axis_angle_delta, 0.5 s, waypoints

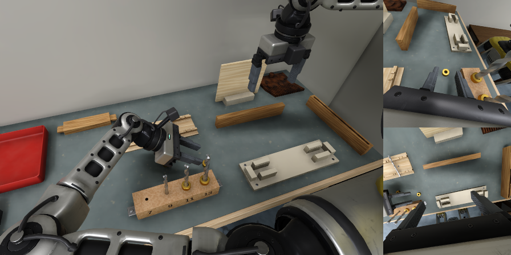R 403 -41 237, 0 0 -100, 0 -100 0, 110. L 371 172 59, -21 -79 -57, -97 26 0, 40. Base. Camera 31 323 577, 63 -24 -74, -34 -94 3

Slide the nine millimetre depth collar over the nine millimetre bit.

right position: 0.0 0.0 0.0
left position: -0.2 -0.6 -0.9; rotation: -0.94 -0.12 0.33 0.1
base: 0.0 0.0 0.0
